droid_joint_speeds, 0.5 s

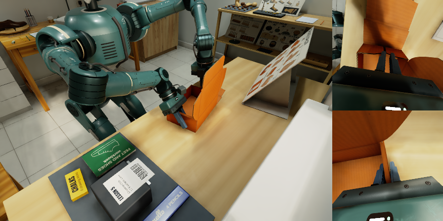R joints 96 28 -115 115 -133 79 -78, 495 -108 823, 62 -14 -77, -10 -99 10, 14. L joints 113 25 -122 96 -78 62 -31, 502 102 864, 15 -3 -99, 98 -9 16, 12. Torso joints 298. Base. Camera 678 -609 1339, -36 67 -64, 89 46 -1

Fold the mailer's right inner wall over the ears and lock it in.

[0.12, 0.17, 0.07, 0.15, 0.04, -0.16, 0.06, 0.93, 0.02, 0.01, 0.00, 0.02, 0.00, 0.01, 0.01, 0.89, -0.004, 0.000, 0.000, 0.000]
